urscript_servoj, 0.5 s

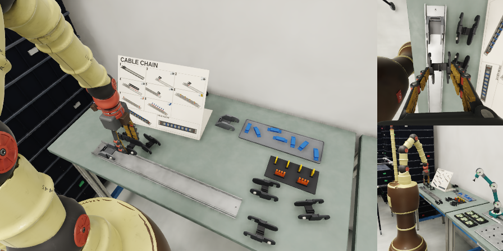R joints -28 4 40 111 -3 26 116, 400 190 115, 0 -2 -100, 100 7 0, 57. Torso joints 313. Base. Camera 37 -313 824, 56 35 -75, 45 -89 -8
servoj([-0.4855, 0.0684, 0.6967, 1.9346, -0.0483, 0.4492, 2.0312])
rq_move(145)
set_torso([0.313])
set_base([0.000, 0.000, 0.0000])

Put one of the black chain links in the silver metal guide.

servoj([-0.5978, 0.1305, 0.7267, 1.8949, -0.0129, 0.3978, 2.1806])
rq_move(167)
set_base([0.000, 0.000, 0.0001])
